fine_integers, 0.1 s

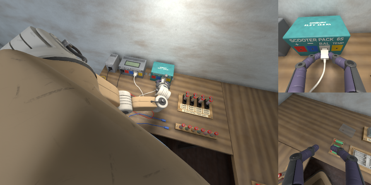R 425 -379 1018, 52 -37 -77, -58 -82 0, 31, tips 0 -24 146, 0 24 146. L 510 292 876, 68 46 -57, 56 -83 0, 16, tips 0 17 146, 0 -16 146. Base. Head 49 59. Camera 60 50 1512, 34 39 -86, 75 -66 0
42462,-37898,101762,26445,-8381,9578,3119,0,-2404,14607,0,2375,14637,50960,29179,87565,-24503,-7548,-12824,1559,0,1656,14588,0,-1563,14622,0,0,0,8468,10284

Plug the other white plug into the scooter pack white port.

42424,-37960,101746,26440,-8380,9577,3140,0,-2335,14557,0,2409,14646,51571,29514,87665,-24498,-7560,-12830,62,0,-283,13776,0,1442,13034,0,-3,-1,8456,10284
